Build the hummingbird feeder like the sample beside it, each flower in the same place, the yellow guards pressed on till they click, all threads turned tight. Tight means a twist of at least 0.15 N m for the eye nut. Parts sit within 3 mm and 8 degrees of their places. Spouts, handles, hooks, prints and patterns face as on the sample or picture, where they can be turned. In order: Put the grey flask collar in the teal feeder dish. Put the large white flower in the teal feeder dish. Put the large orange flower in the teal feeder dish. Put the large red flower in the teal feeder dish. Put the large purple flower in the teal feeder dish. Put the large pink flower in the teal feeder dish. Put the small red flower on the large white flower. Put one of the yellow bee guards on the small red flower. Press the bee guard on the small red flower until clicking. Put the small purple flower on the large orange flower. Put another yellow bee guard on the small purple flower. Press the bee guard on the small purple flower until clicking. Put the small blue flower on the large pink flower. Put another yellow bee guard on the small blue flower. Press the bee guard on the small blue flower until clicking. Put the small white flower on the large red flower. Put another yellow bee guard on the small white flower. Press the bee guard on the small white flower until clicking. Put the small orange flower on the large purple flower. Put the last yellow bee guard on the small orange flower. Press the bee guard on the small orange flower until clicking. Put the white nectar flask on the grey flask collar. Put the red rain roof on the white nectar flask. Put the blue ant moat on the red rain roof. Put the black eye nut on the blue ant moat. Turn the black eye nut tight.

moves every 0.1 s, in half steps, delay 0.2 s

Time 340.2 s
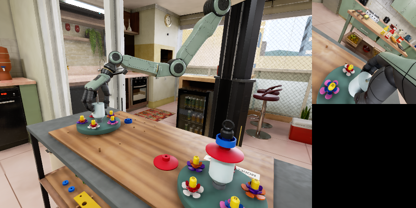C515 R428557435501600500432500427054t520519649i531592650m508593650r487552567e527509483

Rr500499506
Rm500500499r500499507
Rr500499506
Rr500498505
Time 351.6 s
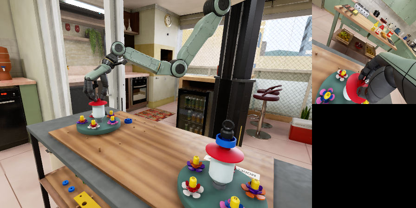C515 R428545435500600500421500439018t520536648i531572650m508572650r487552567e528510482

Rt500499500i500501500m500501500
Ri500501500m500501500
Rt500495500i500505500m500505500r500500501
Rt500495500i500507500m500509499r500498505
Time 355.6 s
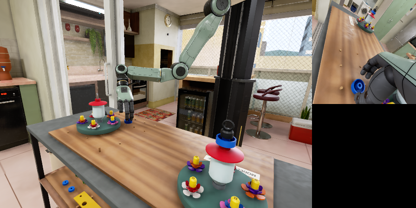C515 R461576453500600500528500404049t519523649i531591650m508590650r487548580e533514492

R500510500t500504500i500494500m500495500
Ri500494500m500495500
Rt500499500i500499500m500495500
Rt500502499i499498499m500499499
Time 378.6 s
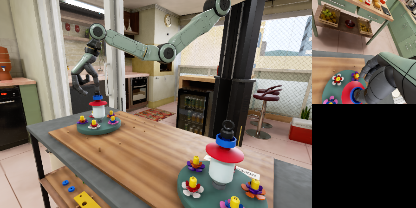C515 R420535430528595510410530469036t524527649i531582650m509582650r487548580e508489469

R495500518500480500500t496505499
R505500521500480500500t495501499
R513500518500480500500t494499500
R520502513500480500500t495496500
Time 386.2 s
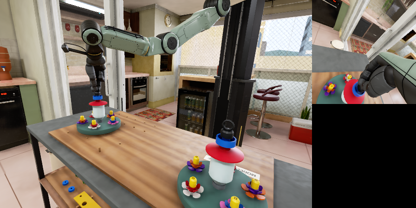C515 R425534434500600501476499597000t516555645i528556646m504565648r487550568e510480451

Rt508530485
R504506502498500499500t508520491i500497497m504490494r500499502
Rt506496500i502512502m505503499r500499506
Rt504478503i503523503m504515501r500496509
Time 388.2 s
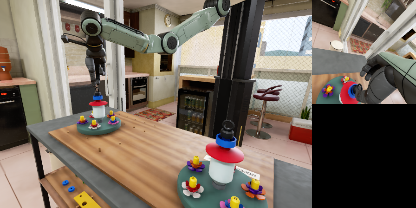C515 R425526434500600500468500595040t519527649i531586650m508585650r487548580e511482452

R502498501500432500500
R500500500500426500500
R500502500499422502500
R500502500499422502500
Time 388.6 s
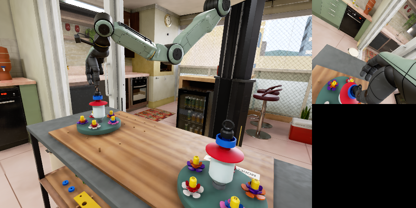C515 R426526434501600500430500572040t519527649i531586650m508585650r487548580e520496460

R501502503500422500500
R502500501500424500500
R500500500497426501500
R498502499498426499500
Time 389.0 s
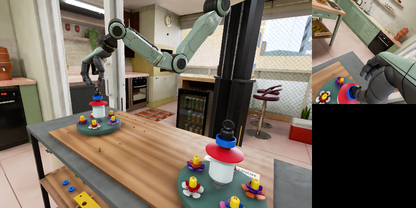C515 R426526434500600501402500520040t519527649i531586650m508585650r487548580e526505470

R499502502498424499500
R499500502498424499500
R500500500498426499500
R503500499498430499500
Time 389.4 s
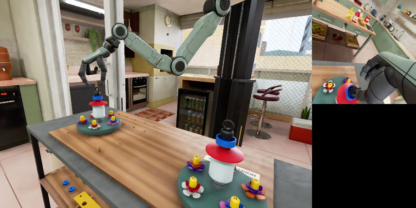C515 R426526434500600501407500463040t519527649i531586650m508585650r487548580e524506477

R509500500498444499500
R514502498498458499500
R517500497499466497500
R514500498499474497500
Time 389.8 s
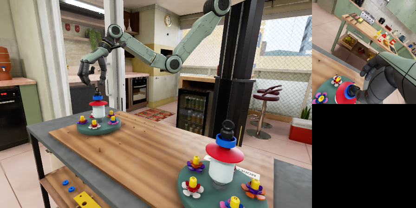C515 R427526434499600500435499424040t519527649i531586650m508585650r487548580e519503481

R509500500501486498500
R503500499500496500500
hold
hold
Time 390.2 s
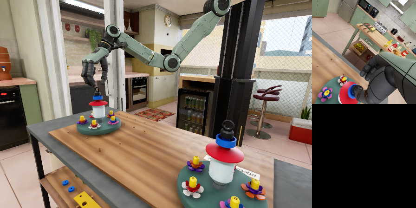C515 R430526434500600500448500415040t519527649i531586650m508585650r487548580e518502482

R499514502501502498500t500503500i500498500m500497500
R499528502501504498500t500505500i500496500m500495500
R501530503m500496500
R502522501t500504500i500496500m500496500
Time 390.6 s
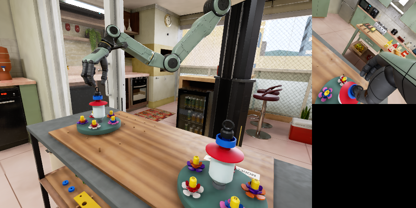C515 R430528434500600500447500415037t519528649i531585650m508584650r487548580e519503482

R500514500t500504500i500496500m500496500
R500508500t500504500i500496500m500496500
Rt500499500i500501500m500499500
Rt501507498i499497499m500496498r500500499
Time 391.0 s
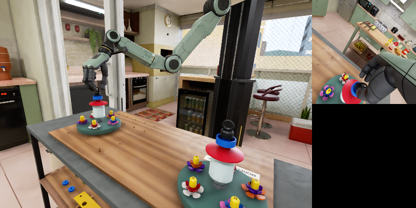C515 R430533434500600500446500416026t520534649i531580650m508578650r487548580e520504482

Rt500501500i500499500m500498500r500500501
Rt500503500i500497500m500496500
Rt499501501i500498501m500497501r500500501
Rt500503500i500497500m500496500
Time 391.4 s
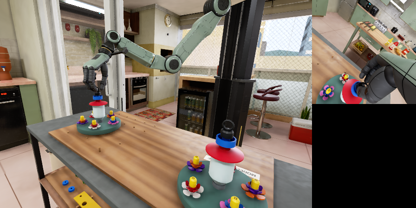C515 R430533434500600500446500416020t520537648i531578649m508575649r487548580e520504482

Rt500503500i500496500m500495500
Rt500504500i500495500
Ri500496500m500497500
Rt500503500i500495500
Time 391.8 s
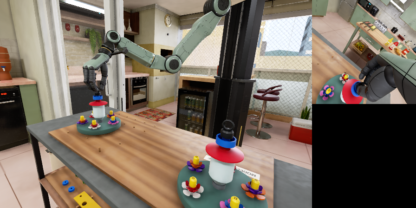C515 R430533434500600500446500416013t520540648i531574650m508570650r487548580e520504482

Rt500504499i500498499m500497499r500500499
Rt501516495i499492498m499492497r500500497
Rt500501500i500498500m500500501r500500499
Rt500502499i499499500m500498499
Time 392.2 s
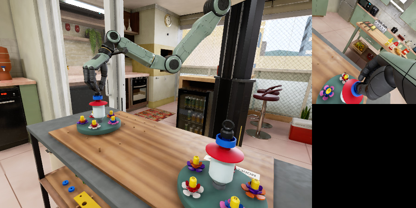C515 R430533434500600500446500416005t520544648i531569649m508567649r487548580e520504482

Rt501507498i499497499m500496498r500501497
Rt501506498i499498499m500497498r500500496
R498500499500502500500t500502499i500500499m500499499
R498500499500516500500t500502499i500500499r500500497
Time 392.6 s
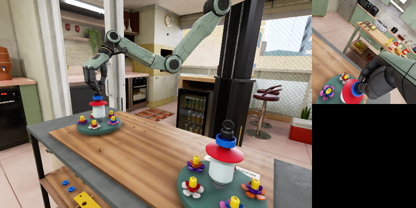C515 R430533434500600500446500416000t520549647i530566649m508564649r487549577e520504482

R498500499500530500500t500503499i500499500r500500497
R499498497499536502500t500506498i500498500m500498499r500500497
R499500497499538502500t501508497i499497499m500496498r500501497
R496500498500538500500t501508497r500501497
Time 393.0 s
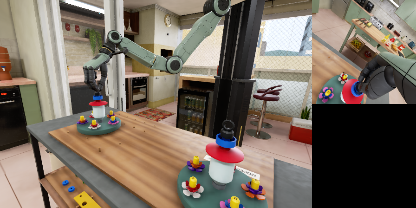C515 R429533434500600500434500425000t520548647i530566649m508565648r487549573e524506481

R496500498500538500500t501509497i499497499m499495498r500501497
R496498498502538501500t501509497r500501497
R498498499502536501500t500507498i500497499m499497499
R498498499500536500500t500508497i500496498r500502499
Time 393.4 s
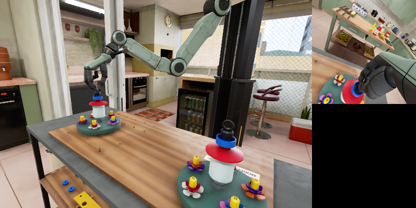C515 R429533433500600500413500451000t520550646i530566649m508563648r487550569e528509479

R497500501500538500500t501510497i500495498m500496498
R497500501502538501500t500504499i500499500m500498499
R497498501502534501500
R497498501500520500500t500502499
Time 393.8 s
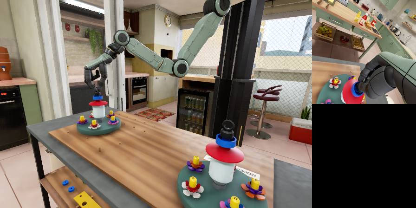C515 R429533433500600499403500474000t520550646i530565648m508563648r487552568e530509476

R499500502500508500500t500502500m500498500
Rt500501500m500499500
Ri500500501
hold
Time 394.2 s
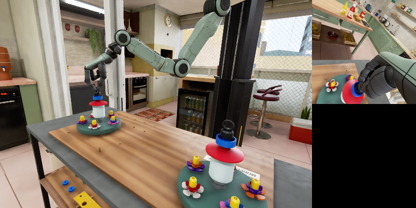C515 R428533433500600499401500487000t520549647i530565648m508564649r487552568e530509474

Rt500501500i500499500
R499500502t500499500i500500499m500500499
Ri500501499m500501500
Rt500499500i500502500
Rt500499500i500502500m500502500
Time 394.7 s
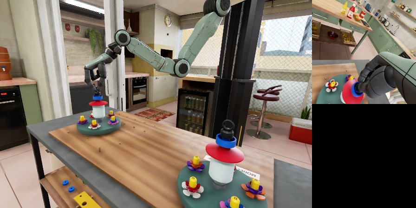C515 R428533433500600500401500487000t520548647i530566649m508564649r487552568e530509474

Rt500497500i500504500m500503500
Rt500492500i500509500m500509500r500498503
Rt500488501i500514501m500513501r500497507
Rt500487501i500512501m500513501r500497508
Ri500506501r500499507
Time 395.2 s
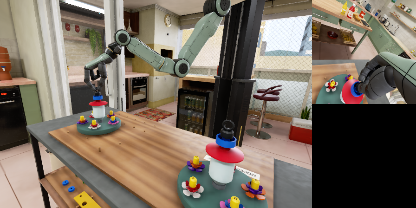C515 R428533433500600500401500487010t520543648i530573649m508571649r487551569e530509474

Rt500495500r500500505
hold
Rr500500502
Rt500499500
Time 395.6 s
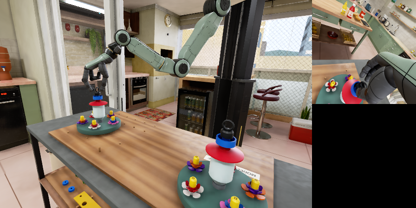C515 R428533433500600500401500487031t520532648i531582650m508581650r487549578e530509474

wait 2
R487504482502500487500
R472508468505500478500
R458506472504498475500
R454508485502500474500
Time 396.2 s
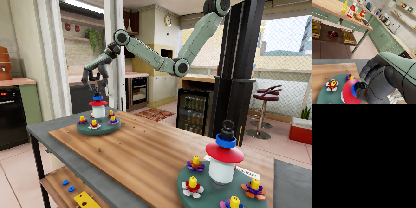C515 R427533431506600501401506487032t520531648i530581650m508581650r487549579e523503471

R454506506503500477500
R461504523502500479500
R481500533500500487500
R500498536
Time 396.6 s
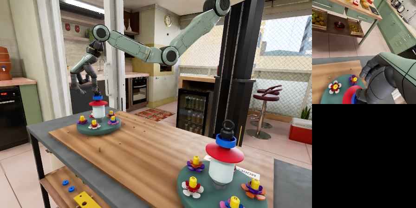C515 R417536430528596504405528487032t520531648i530581650m508581650r487549579e508488468

R515500528
R522500518501498503500
R521500508502486501500
R516502499501474498500
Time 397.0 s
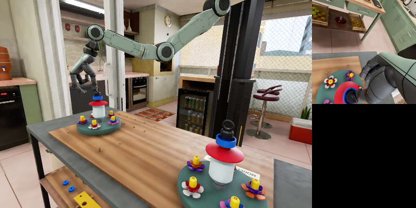C515 R418535436529596504405529487032t520531648i530581650m508581650r487549579e509491471

R514502494500468500500t500496501
R518502491500468500500t500495502
R520500488500468500500t501494502
R517498484500466500500
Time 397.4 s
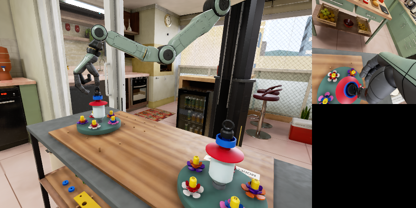C515 R421535436527596510410529469029t519534648i530581650m508581650r487549579e510493473

R515500483500468500500t502496501
R514500482498468499500
R512500481498468499500t503499500
R509498482500470500500
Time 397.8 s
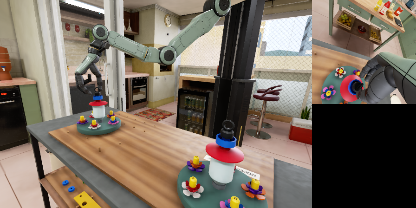C515 R425535434524596516420529447035t517528650i530581650m508581650r487549579e511493472

R507498486500482500500t504502499
R503500490t504504499
Rt503505499
Rt502506499
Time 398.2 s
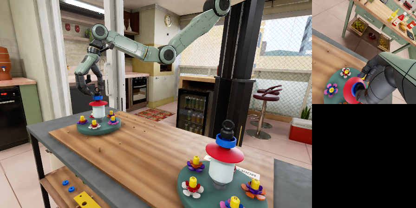C515 R427535430521596520431529434037t520526649i530581650m508581650r487549579e510492471

Rt502506499
Rt501507499
Rt501507499
Rt501507499
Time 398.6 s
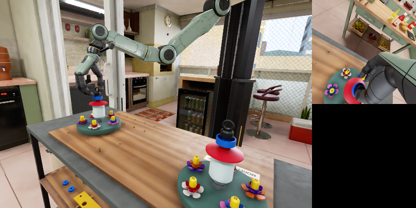C515 R427535430521596520431529434035t521527649i530581650m508581650r487549579e510492471

Rt500507499
Rt500507499
Rt500507499
hold
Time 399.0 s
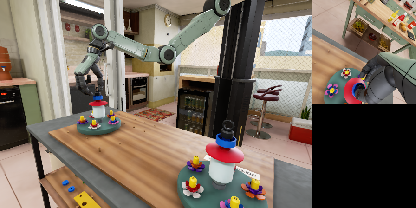C515 R427535430521596520431529434033t521530649i530581650m508581650r487549579e510492471

hold
Rt499506499
R498500499499500502500
R508496502490500511500
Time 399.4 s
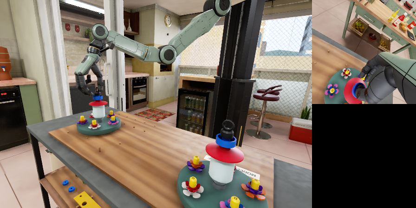C515 R427535430521596520431529434032t520530649i530581650m508581650r487549579e510492471

R518494505481500520500
R520492510481496520500
R514492516483488516500m500499500
R506492519484484514500t500498500i500496500m500495500
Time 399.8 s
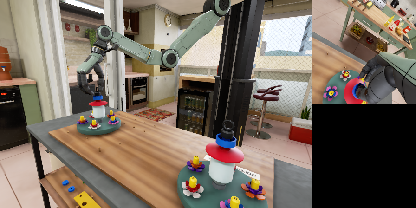C515 R429534431510599510430514430027t520535648i530581650m508581650r487549579e518501476

R499494520485484512500t500496501
R498498513490488506500t500499501i500499500m500499500
Rt501511498i500496499m500497498r500500499
R500500500500500500500t500502500i500498500m501500500r500500501
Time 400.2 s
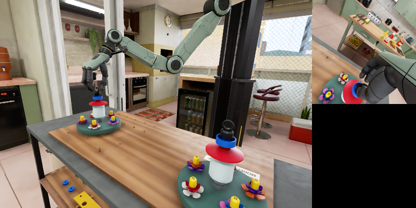C515 R429533434500600500437500422026t519533649i530578650m508577650r487549579e522505482

Rt500504499m500497499r500499500
Rt501511496i499494498m500493498r500500498
Rt500499501i500499501m500499501r500500501
Rt499499502i500497501m500498502r500500501
